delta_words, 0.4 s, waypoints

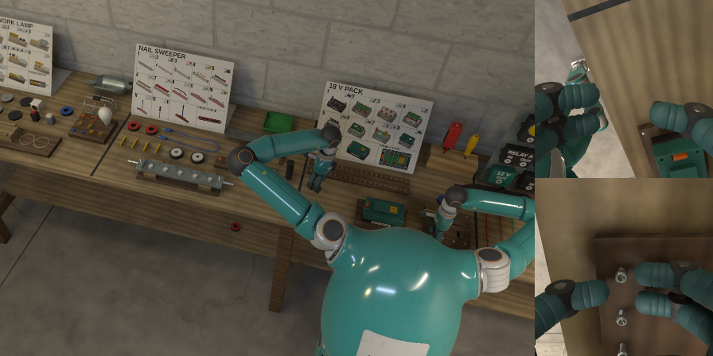R 690 1461 995, 0 100 0, 19 0 98, 17, tips 0 -19 129, 12 15 130, -12 15 130. L 263 1313 1099, 0 100 0, 56 0 83, 33, tips 0 26 129, 12 -24 131, -12 -24 131. Base. Camera 1485, 5 76 65, 100 -6 0

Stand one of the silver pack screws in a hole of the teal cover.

R down 7 near 1 tipaway 0 close 5t500505500i500497500m500497500 L right 0 open 1t500500500i500500500m500500500 B500500500
